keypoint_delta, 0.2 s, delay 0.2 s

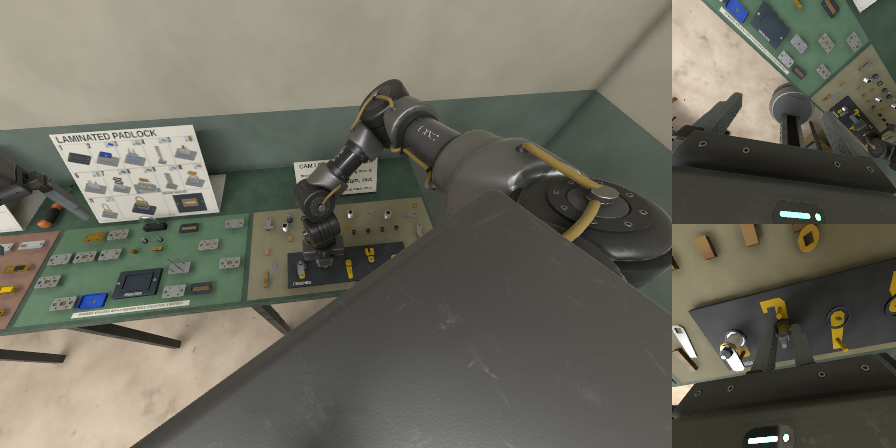R -35 711 310, 0 100 0, 99 0 11, 22. L -477 338 203, 0 100 0, 81 0 58, 110. Head -36 58. Camera 744, 0 85 53, 100 0 0

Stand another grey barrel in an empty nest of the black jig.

R497472504496499500505499501 L500500500500500500500500500 E500500
